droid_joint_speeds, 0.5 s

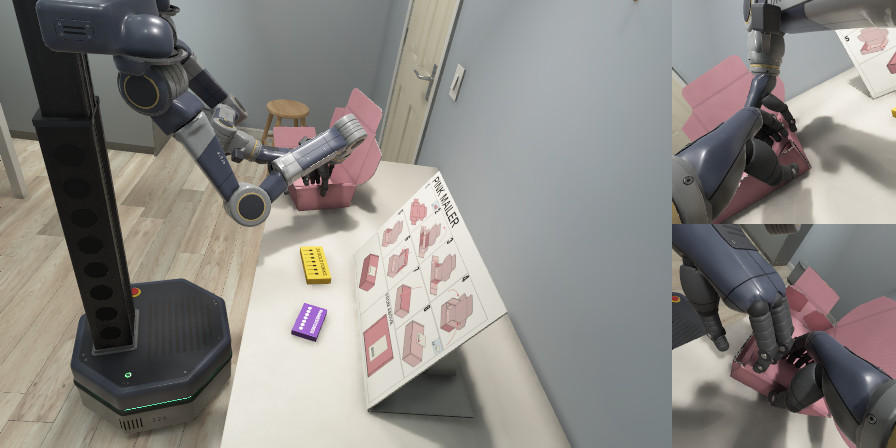R joints 24 43 -38 79 61 -101 -65, 488 -108 64, 0 -3 -100, -4 100 -3, 54, tips 15 12 124, 21 81 125, 4 82 125, -13 81 122, -27 83 109. L joints 0 41 -91 101 -26 -90 91, 415 -122 77, 47 -19 -86, -87 6 -49, 45, tips 15 -17 125, 21 -77 125, 4 -77 125, -12 -77 122, -28 -79 109. Torso joints 552. Base. Camera 118 -1091 660, 34 75 -56, 94 -32 15

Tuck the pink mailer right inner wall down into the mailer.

[0.03, -0.03, 0.06, -0.05, 0.10, 0.02, -0.08, 0.38, 0.001, 0.001, 0.000, 0.000, 0.000, 0.000, 0.000, 0.000, 0.000, 0.000, 0.000, 0.000, 0.000, 0.000, 0.000, 0.02, -0.03, -0.04, -0.05, -0.04, 0.06, 0.05, 0.54, 0.000, 0.000, 0.000, 0.000, 0.000, 0.000, 0.000, 0.000, 0.000, 0.000, 0.000, 0.000, 0.000, 0.000, 0.000, 0.000, 0.000, 0.000, 0.000]
